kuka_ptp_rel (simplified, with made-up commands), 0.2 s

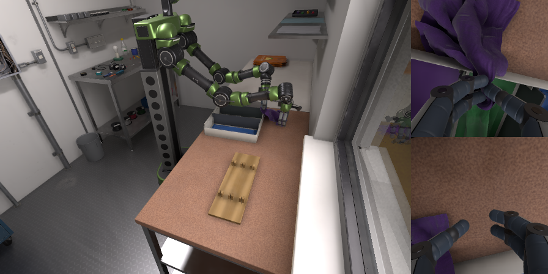R joints 13 48 59 39 -95 110, 741 -301 80, 0 0 -100, -43 -90 0, 28, tips 0 -23 145, 12 22 146, -12 22 147. L joints -29 47 65 36 -92 121, 636 -155 110, 1 -1 -100, -8 -100 1, 0, tips 0 14 142, 12 3 144, -12 3 143. Torso joints 526. Base. Camera 465 -1457 768, -14 81 -57, 99 13 -6

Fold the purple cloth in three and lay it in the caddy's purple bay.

R: PTP_REL {A1 -1.24, A2 -0.02, A3 0.01, A4 -0.29, A5 0.74, A6 0.93}
R: GRIP(27.1)
L: PTP_REL {A1 -0.34, A2 -2.46, A3 4.52, A4 1.10, A5 -3.10, A6 -0.63}
